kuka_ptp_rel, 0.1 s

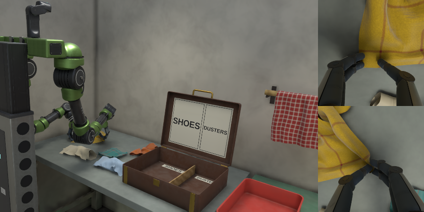R joints -21 15 93 39 -96 89, 547 24 833, 24 6 -97, 42 -91 5, 0, tips 0 -6 147, 12 6 148, -12 7 147. L joints 9 -7 114 39 -94 109, 440 204 798, 3 0 -100, 36 -93 1, 29, tips 0 24 146, 12 -22 146, -12 -22 146. Torso joints 592. Base. Camera -783 -1378 1532, 80 56 -23, 58 -81 5

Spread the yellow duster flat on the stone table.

L: PTP_REL {A1 -0.06, A2 0.00, A3 -0.23, A4 -0.02, A5 0.21, A6 -0.10}
L: GRIP(29.3)
